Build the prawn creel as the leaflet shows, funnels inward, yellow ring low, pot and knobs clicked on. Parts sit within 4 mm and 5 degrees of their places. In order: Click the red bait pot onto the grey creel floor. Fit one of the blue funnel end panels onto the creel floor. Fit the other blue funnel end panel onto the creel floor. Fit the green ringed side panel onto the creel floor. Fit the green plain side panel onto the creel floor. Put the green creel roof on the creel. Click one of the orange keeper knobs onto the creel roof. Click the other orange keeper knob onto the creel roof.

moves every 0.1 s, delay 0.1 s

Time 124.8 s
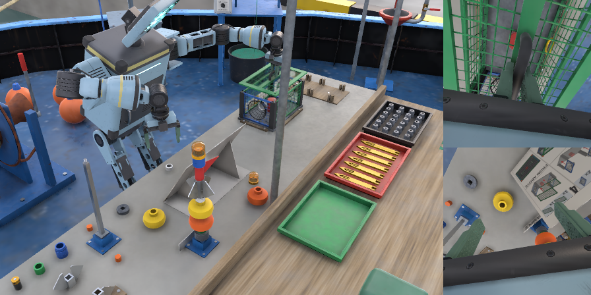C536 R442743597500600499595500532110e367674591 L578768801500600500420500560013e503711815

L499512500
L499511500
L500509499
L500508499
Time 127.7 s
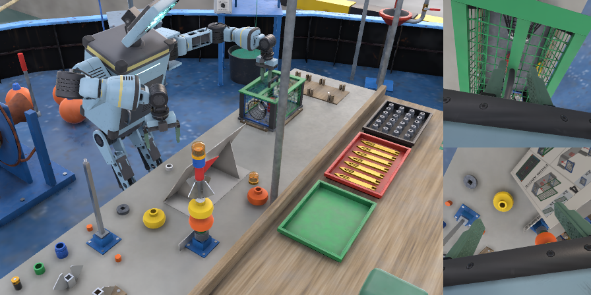C536 R442743597500600499595500532110e367674591 L564766783501600500420501560033e497712821

hold
hold
hold
B500498500
B501495500
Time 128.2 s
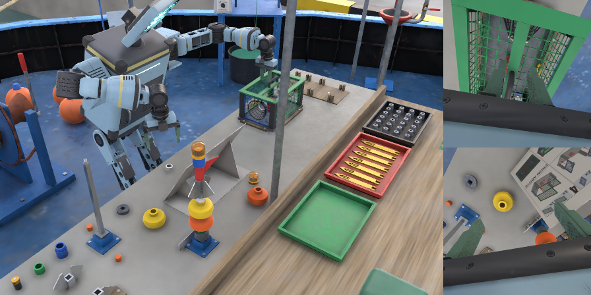C536 R442743597500600499595500532110e367674591 L564766783500600500420501560033e497712821

B502492500
B503489500
B503486500
B504483500
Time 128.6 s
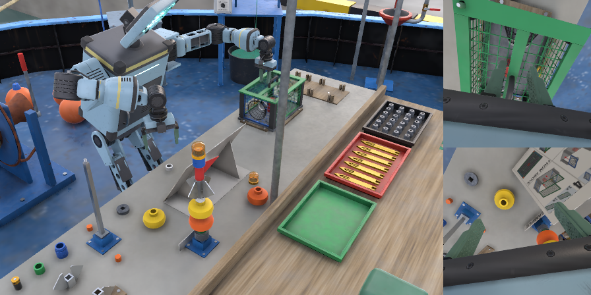C536 R440743593500600499595500532110e366674588 L563766779500600499420501560033e496712818

B505480500
B506478500
B506475500
B506472500
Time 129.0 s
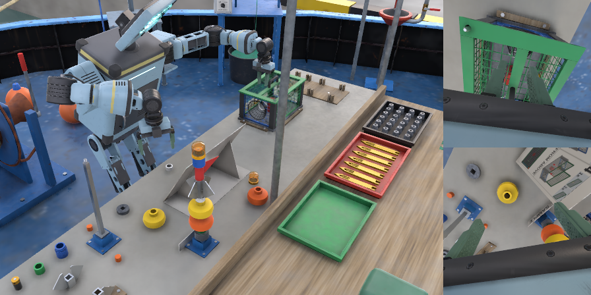C536 R437743585500600499595500532110e363674580 L559766771500600499420501560033e493712811

B507470500
B507468500
B508466500
B508465501
